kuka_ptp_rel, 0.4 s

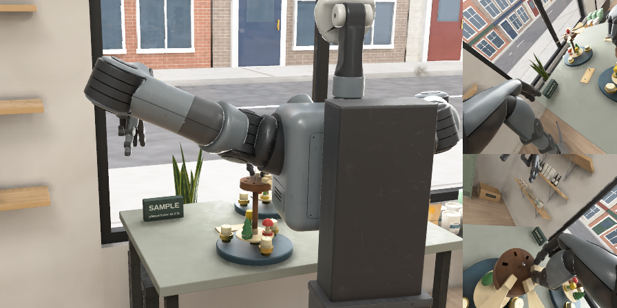R joints 79 49 -77 129 49 -60 62, 463 93 226, 6 6 -100, 69 71 9, 4, tips 16 32 124, 25 62 125, 6 44 68, -13 41 61. L joints 69 130 -68 126 118 -47 -4, 457 439 312, 0 -1 -100, -96 27 0, 96, tips 17 10 123, 29 -103 124, 6 -103 124, -13 -40 66. Torso joints 675. Base. Camera -1096 447 670, 96 -17 -24, -17 -98 1

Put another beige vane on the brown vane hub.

R: GRIP(11.3)
R: SET_thumb({thumb_x 0.0, thumb_y -3.3, thumb_z 0.0})
R: SET_index({index_x 0.2, index_y 3.5, index_z -0.1})
R: SET_middle({middle_x 0.0, middle_y -0.1, middle_z 5.6})
R: SET_ring({ring_x 0.2, ring_y -1.0, ring_z 5.1})
